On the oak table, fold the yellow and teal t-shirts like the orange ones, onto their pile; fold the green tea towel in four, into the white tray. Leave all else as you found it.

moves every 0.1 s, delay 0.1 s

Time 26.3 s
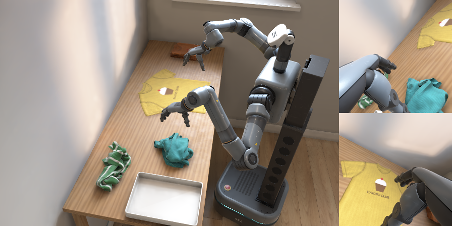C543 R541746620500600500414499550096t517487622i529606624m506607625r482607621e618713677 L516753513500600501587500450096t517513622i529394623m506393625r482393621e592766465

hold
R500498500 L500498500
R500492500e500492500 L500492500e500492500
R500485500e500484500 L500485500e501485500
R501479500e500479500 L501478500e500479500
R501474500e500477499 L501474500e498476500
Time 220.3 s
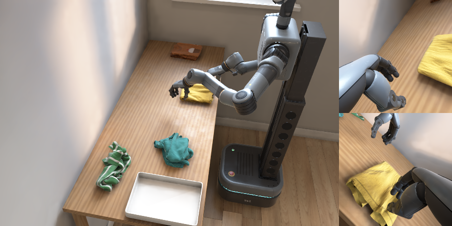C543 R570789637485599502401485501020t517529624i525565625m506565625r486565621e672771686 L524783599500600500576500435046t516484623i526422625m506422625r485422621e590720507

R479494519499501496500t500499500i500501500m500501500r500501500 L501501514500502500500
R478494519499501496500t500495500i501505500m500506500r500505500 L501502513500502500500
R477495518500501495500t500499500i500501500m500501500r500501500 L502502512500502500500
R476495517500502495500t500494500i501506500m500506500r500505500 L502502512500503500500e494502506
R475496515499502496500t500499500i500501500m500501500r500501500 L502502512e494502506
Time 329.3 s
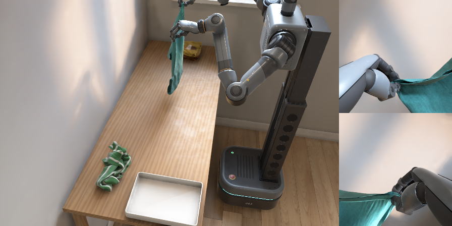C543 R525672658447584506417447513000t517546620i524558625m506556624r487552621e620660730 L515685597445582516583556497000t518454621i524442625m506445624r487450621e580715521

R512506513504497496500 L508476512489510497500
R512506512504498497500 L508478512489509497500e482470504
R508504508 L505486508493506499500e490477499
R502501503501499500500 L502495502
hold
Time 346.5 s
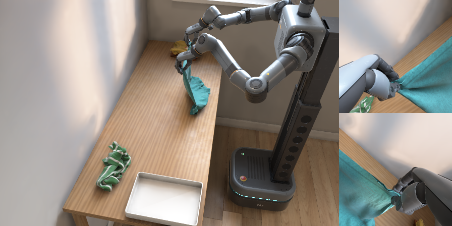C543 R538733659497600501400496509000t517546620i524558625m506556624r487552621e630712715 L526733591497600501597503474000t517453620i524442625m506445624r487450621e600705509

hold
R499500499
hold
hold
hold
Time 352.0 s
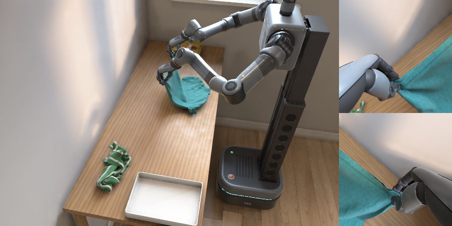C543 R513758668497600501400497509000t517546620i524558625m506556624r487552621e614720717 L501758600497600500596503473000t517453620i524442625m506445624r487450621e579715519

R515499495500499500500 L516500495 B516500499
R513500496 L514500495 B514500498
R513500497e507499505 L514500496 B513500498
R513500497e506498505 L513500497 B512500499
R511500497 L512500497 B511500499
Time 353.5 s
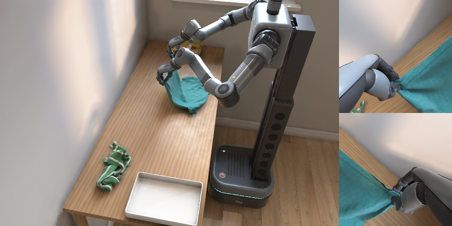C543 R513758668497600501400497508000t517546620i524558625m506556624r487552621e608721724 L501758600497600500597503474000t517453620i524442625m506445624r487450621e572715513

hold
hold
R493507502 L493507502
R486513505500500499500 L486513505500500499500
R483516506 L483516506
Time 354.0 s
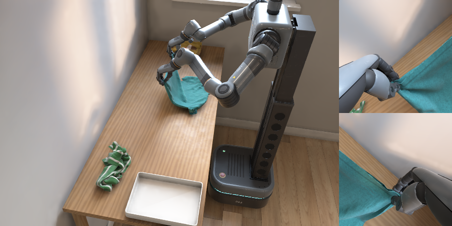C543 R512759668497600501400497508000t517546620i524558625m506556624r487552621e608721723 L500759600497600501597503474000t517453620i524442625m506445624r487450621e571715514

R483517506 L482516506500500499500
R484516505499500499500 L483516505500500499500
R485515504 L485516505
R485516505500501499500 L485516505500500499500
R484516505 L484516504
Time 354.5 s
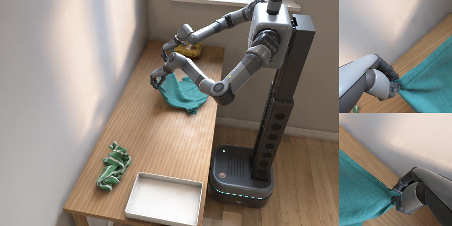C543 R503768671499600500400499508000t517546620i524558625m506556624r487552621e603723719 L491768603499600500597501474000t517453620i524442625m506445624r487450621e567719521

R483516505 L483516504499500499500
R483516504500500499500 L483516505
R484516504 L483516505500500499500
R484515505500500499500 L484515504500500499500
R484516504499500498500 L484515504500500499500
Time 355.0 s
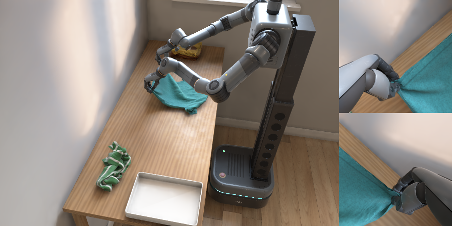C543 R494777673501600500400501509000t517546620i524558625m506556624r487552621e598724714 L482777605502600499597498474000t517453620i524442625m506445624r487450621e563721529

R484516504 L484516504500500498500
R484517504500500499500 L484517504
R484516504500500499500 L485517504500500499500
R484516504500500499500 L485517504500500499500
R485517504500500499500 L485517503499500499500
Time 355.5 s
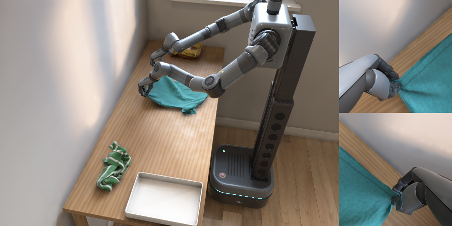C543 R485786675505600499400505509000t517546620i524558625m506556624r487552621e591724707 L473786608505600499596495474000t517453620i524442625m506445624r487450621e559722539

R486517504500500498500 L485517503499500499500
R485518503 L485518503500500498500
R484518503499500499500 L485518503500500498500
R486517503 L487516503
R492510502500501499500 L492510502
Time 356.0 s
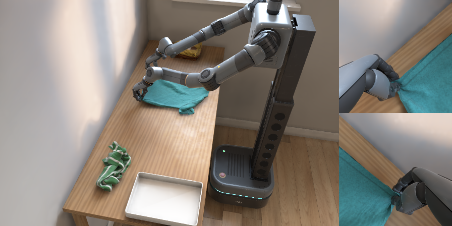C543 R477796677508600498401508508000t517546620i524558625m506556624r487552621e582723696 L464796609508600499596492474000t517453620i524442625m506445624r487450621e556721554

hold
R501499500
hold
hold
hold
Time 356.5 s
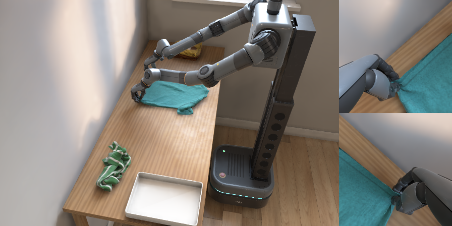C543 R475798677509600498401509509000t517546620i524558625m506556624r487552621e580722692 L462798610508600498596492474000t517453620i524442625m506445624r487450621e555721558

L499501500
hold
hold
hold
hold
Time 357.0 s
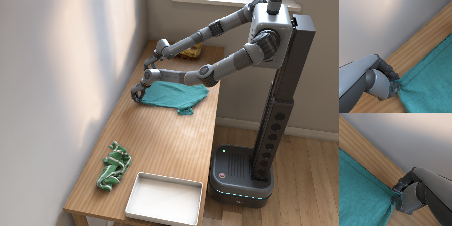C543 R475798678509600498401509509000t517546620i524558625m506556624r487552621e580722692 L462798610508600498596492474000t517453620i524442625m506445624r487450621e555721559

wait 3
Rt503518491i499484493m500494497r500503501 Lt503481490i499518492m500506497r500497501
Rt501499499i500497497m500503499r499509501 Lt501500499i500504497m500496499r499488501
Rt500481504i501510500m500512501r499516501 Lt500519503i501491499m500487501r499484501
Rt500476504i501513500m500514501r499512500 Lt499524504i501487500m500486501r498483500
Rt500476503i501513501m500512501r499508499 Lt499526503i501486500m500487501r499489499
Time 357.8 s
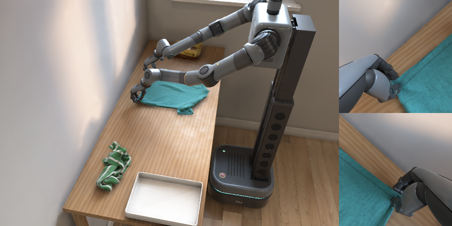C543 R475798678509600498401509509017t517533623i525565624m506566624r486565622e580722692 L462798610508600498596492474016t517467623i525436625m506434625r486435622e555721559

Rt500489501i501506500m500505500r499506499 Lt500512501i501493500m500495500
Rt500497500i500501500m500501500 Lt500503500i500499500
Lr500499500
hold
Lt500499500
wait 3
R500500500
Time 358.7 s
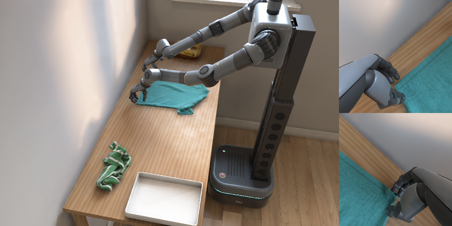C543 R475798678509600498401509509032t517522623i526571624m506571625r485571621e580722692 L462798610508600498596492474032t517477624i526429625m506429625r485429621e555721559

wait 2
R499484502501499505500t500496500i500504500m500504500r500504500 L498484498501500504500t500503500i500496500m500497500r500496500
R498469505502498509500t500497500i500503500m500503500r500503500e514499529 L497469496502501508500t500502500i500498500m500498500r500497500e500496468
R504466507501496507500t500495500i500505500m500505500r500505500e514494532 L501465491501503506500t500505500i500495500m500495500r500495500
R510468507500494503500t500498500i500502500m500502500r500502500 L507468488500506502500t500502500i500499500m500498500r500499500
R517471509500493500500t500497500i500503500m500503500r500502500 L512471484500507500500t500504500i500497500m500497500r500497500
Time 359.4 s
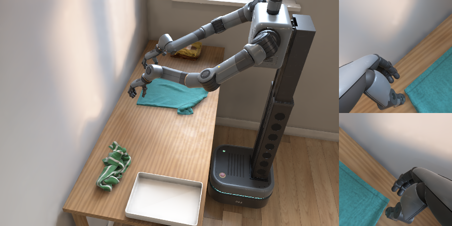C543 R475787680500600500400500505040t517519623i526575625m506575625r485575621e584721701 L462786607500600500596500471039t517481624i526426625m506425625r485425621e555719548

R523473510500492500500i500502500m500502500r500502500 L517473481500508500500t500502500r500499500
R530475510500492500500 L523474479500508500500t500503500i500497500m500498500r500497500
R534476510500492499500t500498500i500501500m500501500r500502500 L527476477500508499500
R536478510500492499500i500501500m500501500 L530479476500508499500m500498500
R536482509499493499500i500501500 L530482477501507499500t500501500i500499500r500499500e517484462
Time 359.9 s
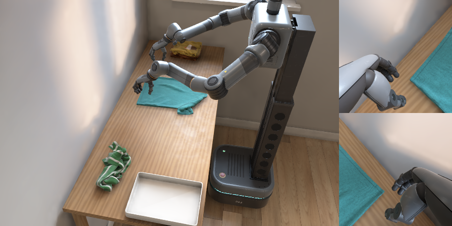C543 R489772685499600501400499490045t517516623i526577625m506578625r485578621e596717719 L473772596500600499590500457045t517484624i526423625m506423625r485422621e561714527

R535487508499493499500 L529486479500507498500e516482466
R533490507499492498500 L528489481500508498500
R533492506499492497500 L528492482500508497500
R534493505499492497500e524478518 L529493482500508497500
R535493504499492497500e525478516 L531494483500508497500
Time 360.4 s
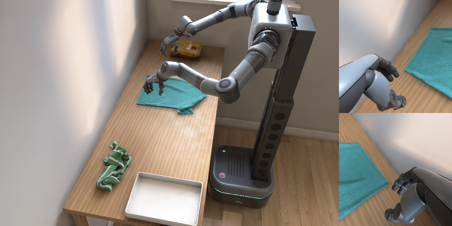C543 R508766689501600500403501476046t517515623i526578625m506578625r485578621e612710731 L490766586502600499583498445046t517484624i526422625m506422625r485422621e570706509

R536494504499492497500e526479514 L532494483500508497500
R538495504499493497500e526476513 L533494483500507497500
R538496503499493497500e525474511 L534496484500507497500
R539497502499492497500e526473509 L536497484500508496500
R537499502499493497500 L534498485500508496500
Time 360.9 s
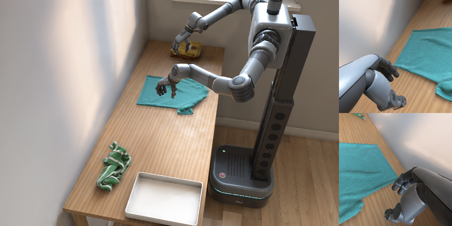C543 R528763691506600499407505462046t517515623i526578625m506578625r485578621e626697739 L508763577506600499574494433046t517484624i526422625m506422625r485422621e581694497

R523499501499496498500 L521500491
R508500500
L499501500
hold
hold
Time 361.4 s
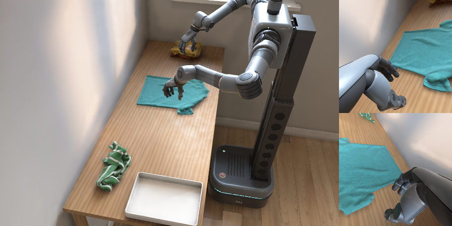C543 R537763692508600498410507458046t517515623i526578625m506578625r485578621e633690741 L516763574509600499570493429046t517484624i526422625m506422625r485422621e587687493

hold
L501498499
R501499501 L501498499
hold
hold
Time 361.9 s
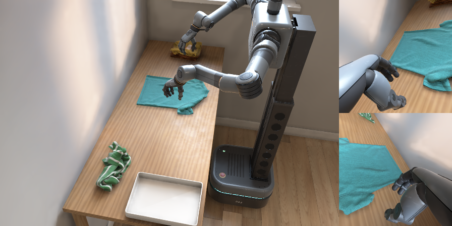C543 R537763692508600498410507458046t517515623i526578625m506578625r485578621e633689741 L516762573509600499570493429046t517484624i526422625m506422625r485422621e587687493

hold
hold
R500500483500495501500 L486503506500497502500m500501500
R499501466500490502500t500501500r500499500 L471507512500493503500t500499500i500501500r500501500
R497502460500489503500i500499500m500499500 L465509515500492503500
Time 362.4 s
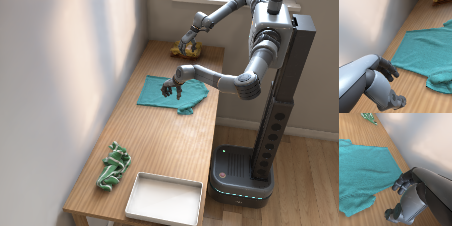C543 R537763685507600499413505451046t517515623i526578625m506578625r485578621e630693740 L510764576507600499574494433046t517484624i526422625m506422625r485422621e583692496

R496502461500489503500i500500501 L465509514500492503500
R498503461500489503500t500504500i500498500r500499500 L468509514500492503500t500499500i500501500m500501500r500501500
R500503461500489503500t500502500m500498500r500499500 L471508515500492503500r500501500
R500503462500489502500t500504500i500497500r500499500 L474508515500492504500t500495500i500503500m500502500r500501500
R499503461500489502500t500501500i500499500r500498500 L474509515500492504500t500499500i500501500r500501500
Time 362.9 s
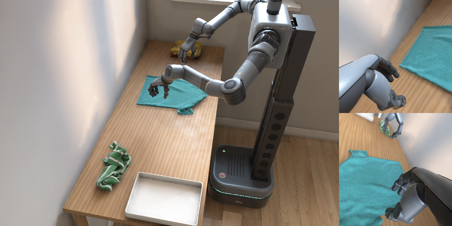C543 R536764664502600500425502434041t517518623i526576625m506576625r485577621e621704736 L492768584502600499583498445043t517482624i526424625m506423625r485423621e574706506

R499505462500489502500t500503500i500498500 L475510514500493503500
R500506461500489501500t500499500i500499500r500498500 L476509515500494501500t500501500r500501500
R500506462500489501500t500499500m500499500 L478509516500495501500
R500507462499489500500t499500500i500499500m500498500r500498500 L479509516500496501500t500499500i500501500r500501500
R501508462499489500500t500504500i500498500m500499500r500499500 L480509517500497501500
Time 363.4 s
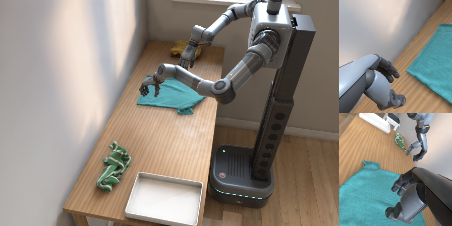C543 R536767645500600501438500421039t517519623i526574625m506575625r485575621e612712730 L480773591500600499588499453041t517482624i526424625m506424625r485424621e567712516

R501509462500489500500t500502500m500498500r500498500 L480509517500497500500i500502500m500501500r500501500
R501510462500489500500t500504500i500497500r500499500 L481509517500496500500i500501500
R500511463499489500500t500501500i500499500m500498500r500498500 L482510516500496501500e488504524
R501512462499489500500t500503500i500498500m500499500r500499500 L483511516500496501500
R501512463500490501500t501500500i500499500m500498500r500499500 L484511514500496501500t500499500m500501500r500501500
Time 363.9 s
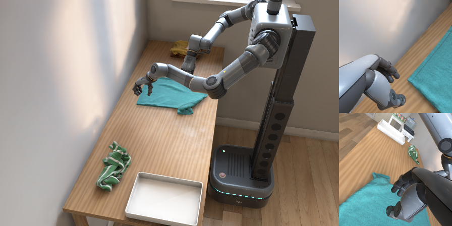C543 R536773624500600500456500410033t517523624i526571625m506573625r485572621e600720719 L470779600500600499591499459039t517481624i526426625m506425625r485425621e560716530

R501513464500490501500t500499500r500499500 L487512513500496500500
R501514465500489500500t500499500 L488513510500497500500
R501515465499490500500m500499500r500499500 L489514509500498501500
R500516466499491500500r500499500 L491517507500498501500
R500518467500492500500t500501500 L492520505
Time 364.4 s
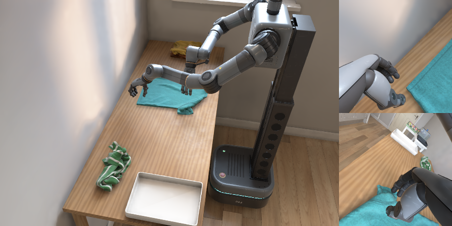C543 R537781604500600500474500403032t517522624i526571625m506571625r485571621e589725705 L463786606500600499594499465038t517481624i526426625m506426625r485426621e556719543

R500521468500493500500r500499500 L493523505
R500523469500494501500t500504500i500497500m500499500 L495526504
R499523472499495501500t500501500i500499500 L496525503
R500514483 L497515501
R500504495500499500500 L499505500
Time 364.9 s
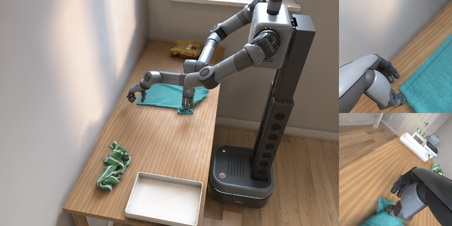C543 R536793588500600500486500401028t517525624i526569625m506570624r485570621e583728688 L459799608500600499594500465038t517480624i526426625m506426625r485426621e556721555

hold
hold
hold
hold
R499500499
L499500501
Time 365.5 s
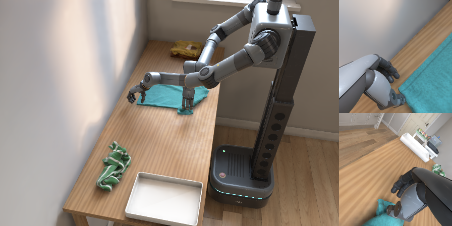C543 R537793588500600500486500401029t517524624i526569625m506570624r485570621e583728687 L459799608500600499594500465038t517480624i526426625m506426625r485426621e556722557

hold
L500500500
hold
R500500500
R500504500 L501500500
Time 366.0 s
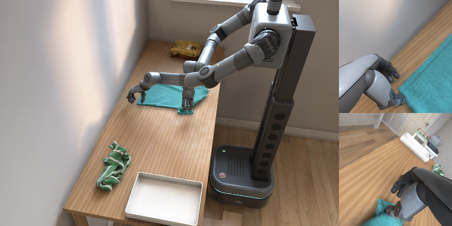C543 R536793588500600500486500401029t517524624i526569625m506570624r485570621e583728686 L459799608500600499594500465038t517480624i526426625m506426625r485426621e556722557

R501510500 L501500501501500500500
R502514499 L502501502
R502515499499500501500 L502501502
R502511499
R501505500
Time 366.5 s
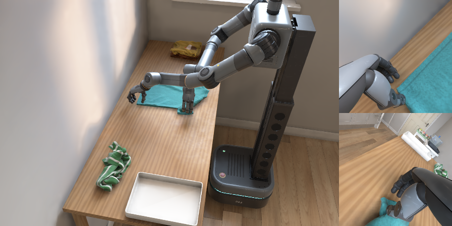C543 R537799587500600500486500401029t517524624i526569625m506570624r485570621e584730685 L460800609500600500594500465038t517480624i526426625m506426625r485426621e556722557

R500501500
hold
hold
R500502500 L500502500
R500506500 L501507500
R500510500 L501510500500500499500
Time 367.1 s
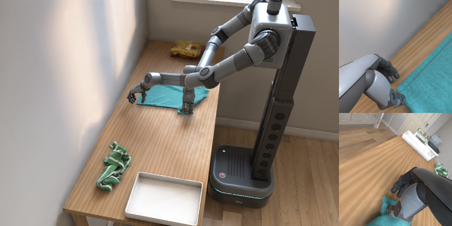C543 R537800587500600499486499401029t517524624i526569625m506570624r485570621e584731685 L460800609500600500594500465038t517480624i526426625m506426625r485426621e556722557

R500511500 L500511501
R501508500 L499509501
R500505500 L501506500
R500503500 L501505499
L500504499
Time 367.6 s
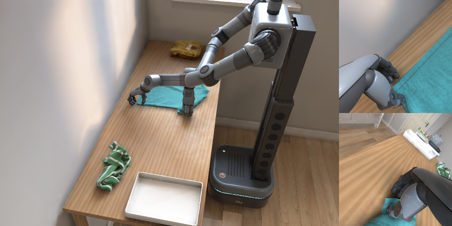C543 R537804587499600499486499401029t517524624i526569625m506570624r485570621e585732683 L460804609501600500594500465038t516480624i526426625m506426625r485426621e556722562

Lt501500500
R499503501
hold
hold
L501503500t501500500
hold
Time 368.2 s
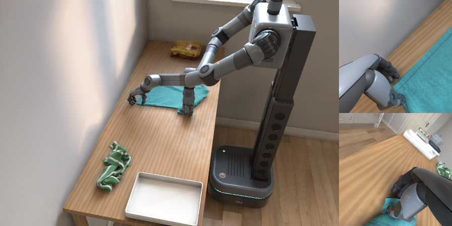C543 R537804587499600500486500401029t517524623i526569625m506570624r485570621e585732683 L460804609501600500594499465038t516480623i526426625m506426625r485426621e556722562

Rt500503500i500498500m500499500r500495500 Lt501499500i500502500m500501500r500505500
Rt501509498i500494499m500497499r501494500 L500504499t501492499i500505499m500502499r501506500
R500502501t501516496i499491498m500496499 Lt501485497i499509498m500505499
R500502500t501515496i499492498m500495499r500496500 Lt502480496i499511498m500506499r500503500
Rt501514496i499492498m500495499 L499503500t502479495i499511498m500507499r500502500
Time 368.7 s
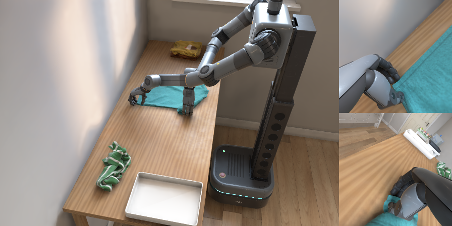C543 R537805587499600500486500401014t518534621i525562623m506566624r486564621e585732683 L460804609501600500594499465024t517472622i525433624m506430624r486432621e556722562

R499502500t501508498m500496499r500497500 Lt502481494i499511497m500507498r500504500
Rt500502500i500498500m500498500r500497500 L501502500t501492498i500506499m500505499r500505500
R501501500t500497502i500500501r500497500 L501502500t500502501i500501500m500503500r500505500
R500502500t499495502i500501501m500500501r500497500 Lt499506503i500500501m500501501r500504500
R500503500t499494503 Lt499507503i500499501r500504500
